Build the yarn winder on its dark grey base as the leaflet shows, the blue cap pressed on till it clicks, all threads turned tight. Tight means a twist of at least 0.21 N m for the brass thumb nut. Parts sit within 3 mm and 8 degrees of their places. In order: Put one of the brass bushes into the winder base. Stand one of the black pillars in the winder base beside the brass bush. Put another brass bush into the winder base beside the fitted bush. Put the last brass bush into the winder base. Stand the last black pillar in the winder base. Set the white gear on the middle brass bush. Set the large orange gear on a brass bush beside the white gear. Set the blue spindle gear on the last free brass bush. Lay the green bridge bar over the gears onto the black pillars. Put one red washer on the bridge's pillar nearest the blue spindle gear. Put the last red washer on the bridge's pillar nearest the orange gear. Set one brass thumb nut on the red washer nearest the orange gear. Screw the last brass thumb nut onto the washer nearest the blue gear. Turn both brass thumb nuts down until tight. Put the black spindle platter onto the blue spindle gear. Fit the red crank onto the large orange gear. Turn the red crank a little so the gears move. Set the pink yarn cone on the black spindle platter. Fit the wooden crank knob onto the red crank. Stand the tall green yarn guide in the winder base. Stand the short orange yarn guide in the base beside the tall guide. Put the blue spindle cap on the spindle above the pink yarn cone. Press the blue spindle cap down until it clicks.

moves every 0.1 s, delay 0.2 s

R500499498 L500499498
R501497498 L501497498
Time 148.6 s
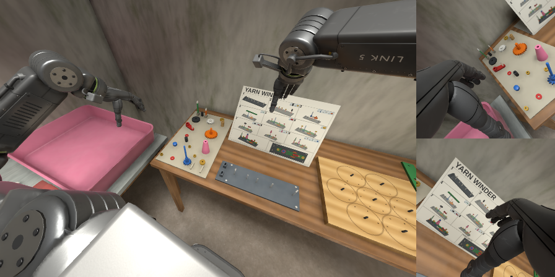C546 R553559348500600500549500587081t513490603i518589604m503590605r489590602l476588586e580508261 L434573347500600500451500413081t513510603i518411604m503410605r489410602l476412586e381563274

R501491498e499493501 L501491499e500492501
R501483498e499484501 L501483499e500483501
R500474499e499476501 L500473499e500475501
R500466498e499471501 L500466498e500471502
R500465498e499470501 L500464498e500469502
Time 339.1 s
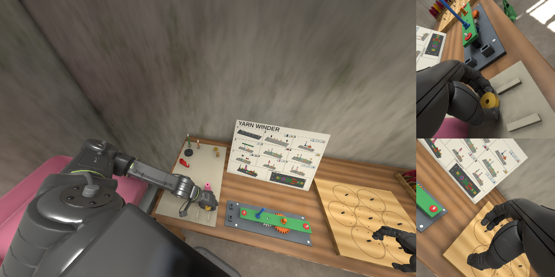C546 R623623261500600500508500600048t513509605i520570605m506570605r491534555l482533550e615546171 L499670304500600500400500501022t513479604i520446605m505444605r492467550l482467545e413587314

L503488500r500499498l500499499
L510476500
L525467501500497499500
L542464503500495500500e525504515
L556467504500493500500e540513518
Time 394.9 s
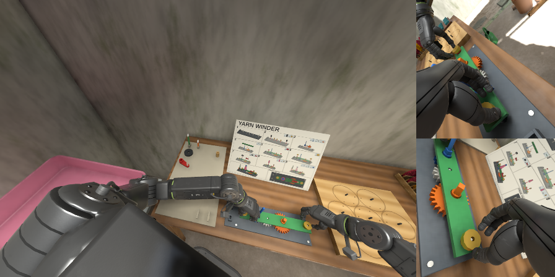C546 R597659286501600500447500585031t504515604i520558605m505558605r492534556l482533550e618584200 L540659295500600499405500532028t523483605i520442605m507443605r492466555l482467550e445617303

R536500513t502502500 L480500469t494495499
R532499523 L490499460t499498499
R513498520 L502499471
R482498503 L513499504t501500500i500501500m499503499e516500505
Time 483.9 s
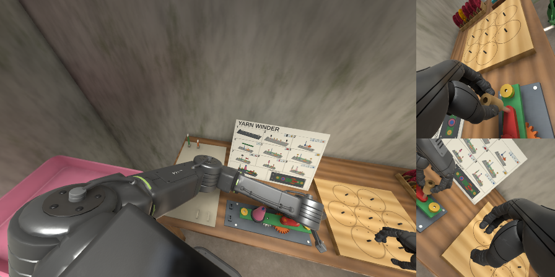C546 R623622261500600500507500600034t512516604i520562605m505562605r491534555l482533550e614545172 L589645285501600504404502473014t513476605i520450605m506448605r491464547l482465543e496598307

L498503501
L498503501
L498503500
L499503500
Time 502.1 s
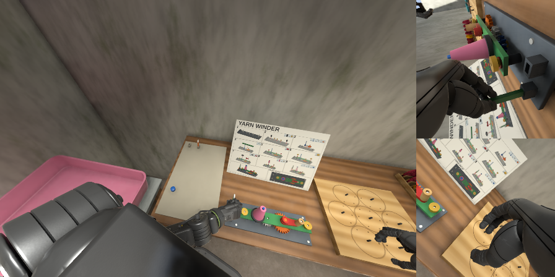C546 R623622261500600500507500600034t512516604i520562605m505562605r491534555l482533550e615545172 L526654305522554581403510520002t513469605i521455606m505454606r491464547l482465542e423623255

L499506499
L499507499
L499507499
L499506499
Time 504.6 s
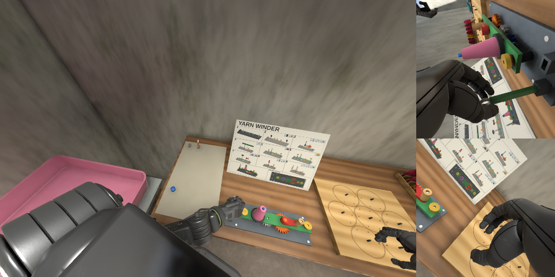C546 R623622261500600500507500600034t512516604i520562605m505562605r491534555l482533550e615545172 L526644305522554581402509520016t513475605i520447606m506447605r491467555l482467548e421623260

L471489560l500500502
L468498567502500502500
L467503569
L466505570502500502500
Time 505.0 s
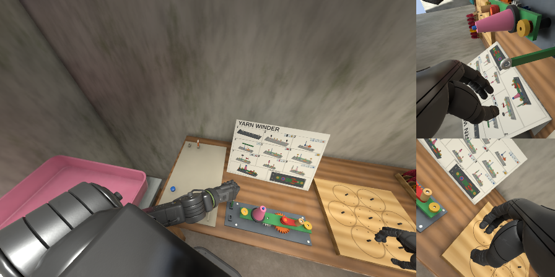C546 R623622261500600500507500600034t512516604i520562605m505562605r491534555l482533550e615545172 L519637321521553582402508520019t513477605i520445606m506445606r491467555l482467550e414617275

L466507570
L466507570502499502500
L466508570
L466509569502499502500
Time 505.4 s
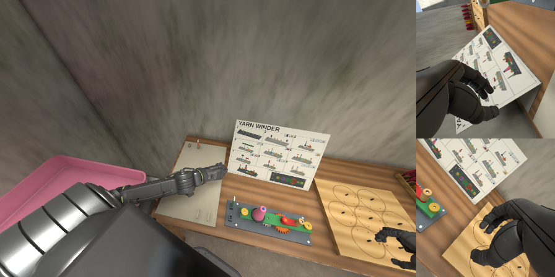C546 R623622261500600500507500600034t512516604i520562605m505562605r491534555l482533550e615545172 L509640343521552583402506521019t513477605i520445606m506445606r491467556l482467550e408607288

L467510569
L467511569502500502500
L467512569
L466513568501500502500
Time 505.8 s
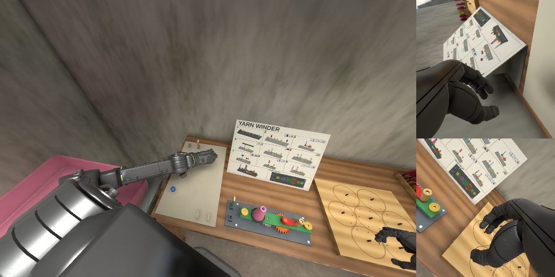C546 R623622261500600500507500600034t512516604i520562605m505562605r491534555l482533550e615545172 L499643364519551584402503521019t513477605i520444606m506445606r491467556l482467550e406598298

L466513568501499502500
L468513563502499502500
L472513554
L480510539
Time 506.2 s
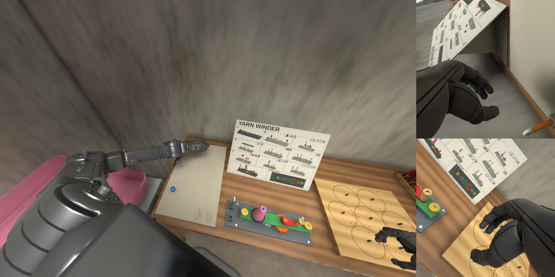C546 R623622261500600500507500600034t512516604i520562605m505562605r491534555l482533550e615545172 L489648385518550584402501520019t513477605i520444606m506445606r491467556l482467550e410590309

L488506522
L494502509500500501500
hold
hold
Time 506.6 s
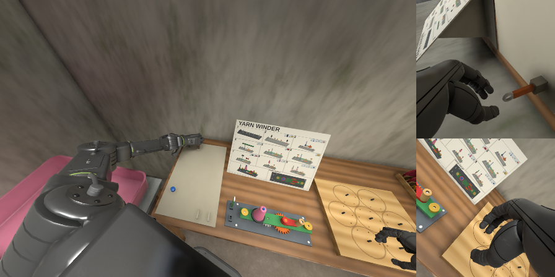C546 R623622261500600500507500600034t512516604i520562605m505562605r491534555l482533550e615545171 L484650395518550585402501520019t513477605i520445606m506445606r491467556l482467550e414588314

hold
hold
L500511500
L501522500
L501533499
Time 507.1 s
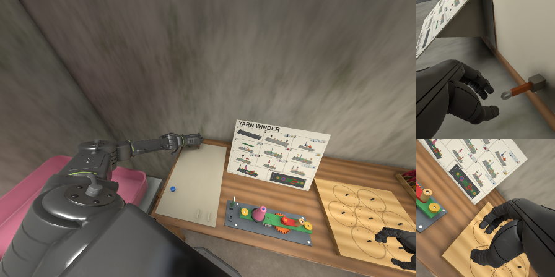C546 R623622261500600500507500600034t512516604i520562605m505562605r491534555l482533550e615545171 L484651396518550585402500520019t513477605i520445606m506445606r491467556l482467550e414588315

L501535499
L500527499
hold
hold
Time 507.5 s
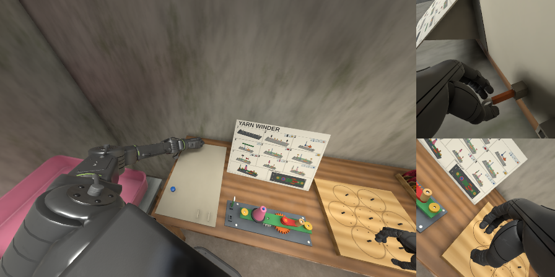C546 R623622261500600500507500600034t512516604i520562605m505562605r491534555l482533550e615545171 L484661396518550585402500520019t513477605i520444606m506445606r491467556l482467550e420595314

Lt500496500i500504500m500504500
Lt500494500i500506500m500506500
Lt500494500i500506500m500506500
L500499499t500494500i500506500m500506500
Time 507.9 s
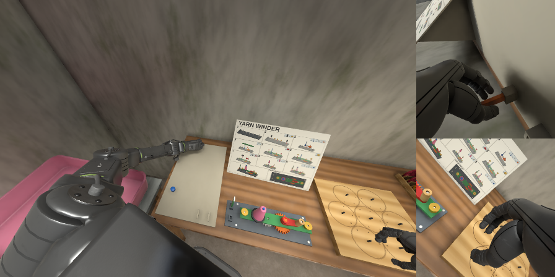C546 R623622261500600500507500600034t512516604i520562605m505562605r491534555l482533550e615545171 L484662396518550585402500520013t513474605i520448606m506448606r491467556l482467550e421596314

Lt500495500i500506500m500506500
Lt500495500i500506500m500506500
Lt500496499i500502499m499502499
Lt501491497i499503498m499503497r500499499l500500499
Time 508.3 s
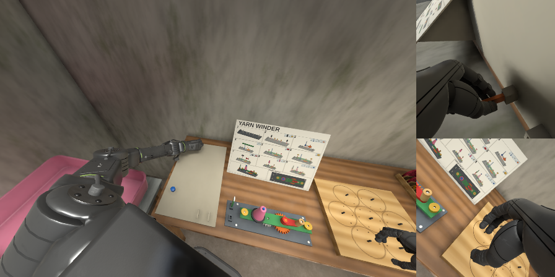C546 R623622261500600500507500600034t512516604i520562605m505562605r491534555l482533550e615545171 L484662396518550585402500520004t513470605i520454606m506454607r491467556l482467550e421596314

Lt501487495i499504497m499505496r500500497l501500498
hold
Lt501488496i499506498m500507497r500500498l501500498
Lr500500498l500500498
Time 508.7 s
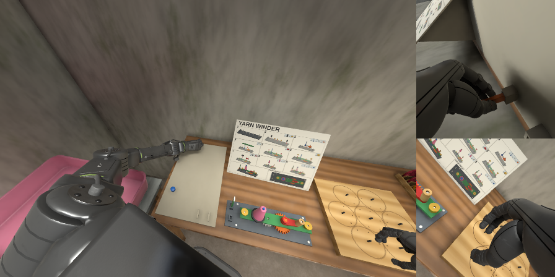C546 R623622261500600500507500600034t512516604i520562605m505562605r491534555l482533550e615545171 L484662396518550585402500520002t512468605i520454605m505454606r492466553l482467548e421596314

Lr500500498
hold
Lr500500498l500499498
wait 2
L499486499r500499498l500499498
L500472499
L500453497
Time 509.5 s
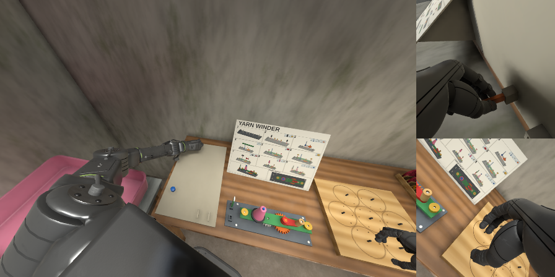C546 R623622261500600500507500600034t512516604i520562605m505562605r491534555l482533550e615545171 L484662396518550585402500520002t512469605i520455605m506454606r492467550l482466545e420595314

L502445491
L508454473498501497500t502488496i499505498r500499499
L515470455496501494500
L521486439494502492500
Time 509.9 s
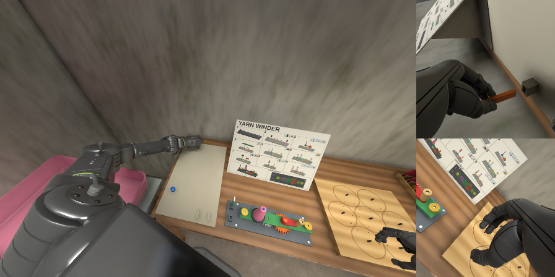C546 R623622261500600500507500600034t512516604i520562605m505562605r491534555l482533550e615545171 L485649394517550585402500520002t513469605i520455605m506454606r492466548l482465543e412587314

L523494433494501491500
L523498431494501491500
L523501431494501491500
L523502431494501492500
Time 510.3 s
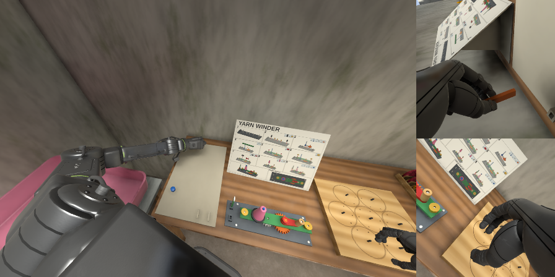C546 R623622261500600500507500600034t512516604i520562605m505562605r491534555l482533550e615545172 L491644377522554581403509521002t513469605i520454605m506454606r492465547l482465543e405591304

L522502431494501492500
L522503431494501492500
L522504431494501491500
L523505431494501491500
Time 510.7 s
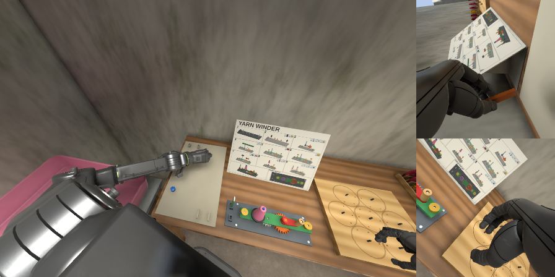C546 R623622261500600500507500600034t512516604i520562605m505562605r491534555l482533550e615545172 L499645355528557577404518521002t513469605i520454605m506454606r492465547l482465543e403601290

L523505431494501491500
L523506431494501491500
L523507431494501491500
L523508431494501491500
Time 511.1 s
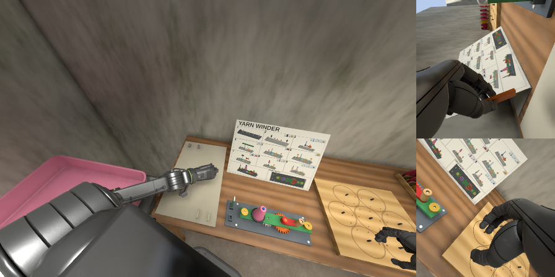C546 R623622261500600500507500600034t512516604i520562605m505562605r491534555l482533550e615545172 L506647334534559573406529520002t513469605i520454605m506454606r492465547l482465543e405610274

L523508431494501492500
L523509431494501491500
L522510434494501491500
L518515446495500493500
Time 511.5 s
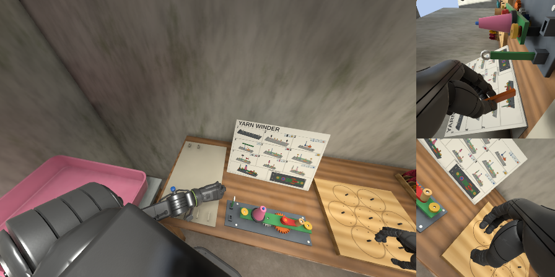C546 R623622261500600500507500600034t512516604i520562605m505562605r491534555l482533550e615545172 L514649312540560569410538519002t513469605i520454605m506454606r492465547l482465543e410615255

L513520461
L507517478498500498500
hold
hold
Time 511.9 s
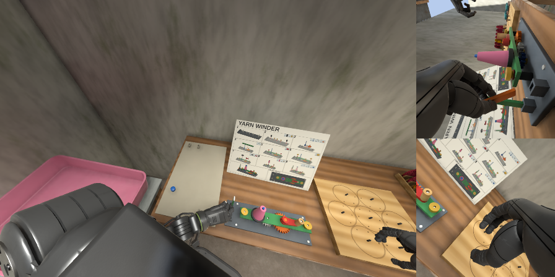C546 R623622261500600500507500600034t512516604i520562605m505562605r491534555l482533550e615545172 L520654296544560567412545517002t513469605i520454605m506454606r492465547l482465543e415617242

hold
hold
hold
hold
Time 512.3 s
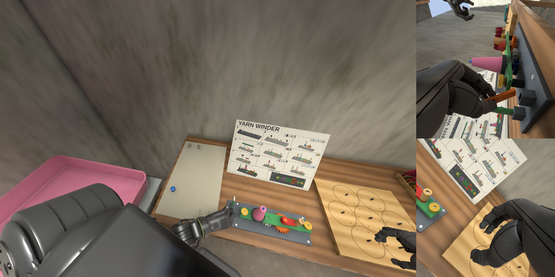C546 R623622261500600500507500600034t512516604i520562605m505562605r491534555l482533550e615545172 L520656295545561566413546517002t513469605i520454605m506454606r492465547l482465543e416617242

hold
L498500501
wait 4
L500502501502501501500t501487495r500499499
L500503501504502502500
L500504501
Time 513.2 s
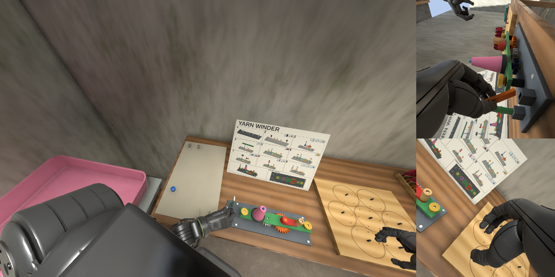C546 R623622261500600500507500600034t512516604i520562605m505562605r491534555l482533550e615545172 L520656295545561566413546517002t513468605i520454605m506454606r492465547l482465543e416617242

L499504500
L498503501501501501500
hold
L497501502
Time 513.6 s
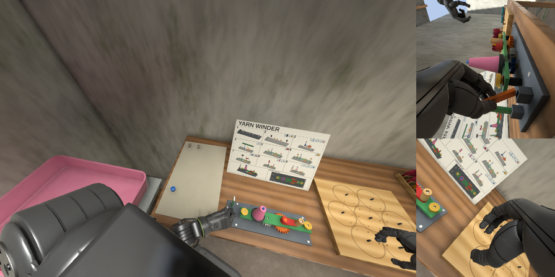C546 R623622261500600500507500600034t512516604i520562605m505562605r491534555l482533550e615545172 L520657295545559567412543520002t513468605i520454605m506454606r492464547l482465543e416617243

L497500503
L497500503
L498500503
L498500502501499502500
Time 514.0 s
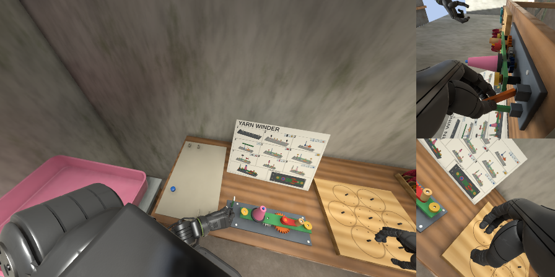C546 R623622261500600500507500600034t512516604i520562605m505562605r491534555l482533550e615545172 L520658296545559567412543520002t513468605i520454605m506454606r492464547l482465543e415617244

L499500501503499504500
L502500498507498509500
L504500496510498512500
L506500495511497515500
